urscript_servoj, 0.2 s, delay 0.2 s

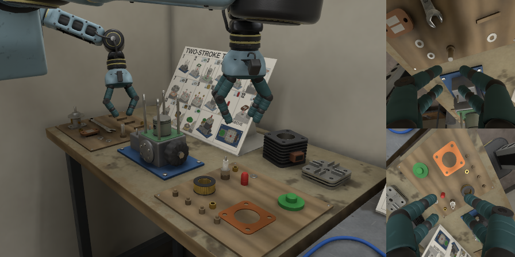R joints 82 57 -89 109 -95 86 87, 451 -226 194, 0 1 -100, -83 56 1, 42, tips 19 -29 131, 19 29 131, -19 28 131, -19 -29 131. L joints 76 62 -101 96 -80 64 9, 436 253 89, -11 -30 -95, 94 -34 0, 26, tips 19 21 131, 19 -21 131, -19 -21 131, -19 21 131. Torso joints 838. Base. Camera -68 -682 412, 61 71 -34, 76 -65 0
servoj([1.4357, 0.9990, -1.5487, 1.9104, -1.6624, 1.4992, 1.5105]) # right
rq_move(160) # right
set_thumb([0.019, -0.029, 0.131]) # right
set_index([0.019, 0.029, 0.131]) # right
set_middle([-0.019, 0.028, 0.131]) # right
set_ring([-0.019, -0.029, 0.131]) # right
servoj([1.3322, 1.0812, -1.7660, 1.6837, -1.3948, 1.1099, 0.1519]) # left
rq_move(195) # left
set_thumb([0.019, 0.021, 0.131]) # left
set_index([0.019, -0.021, 0.131]) # left
set_middle([-0.019, -0.021, 0.131]) # left
set_ring([-0.019, 0.021, 0.131]) # left
set_torso([0.838])
set_base([0.000, 0.000, 0.0000])

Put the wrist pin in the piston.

servoj([1.4356, 0.9985, -1.5487, 1.9089, -1.6622, 1.4991, 1.5095]) # right
rq_move(159) # right
set_thumb([0.019, -0.028, 0.131]) # right
set_middle([-0.019, 0.029, 0.131]) # right
servoj([1.1442, 1.0125, -1.6370, 1.2924, -0.8931, 1.2591, -0.3542]) # left
rq_move(196) # left
set_index([0.019, -0.021, 0.132]) # left
set_middle([-0.019, -0.021, 0.132]) # left
set_base([0.000, 0.000, 0.0001])
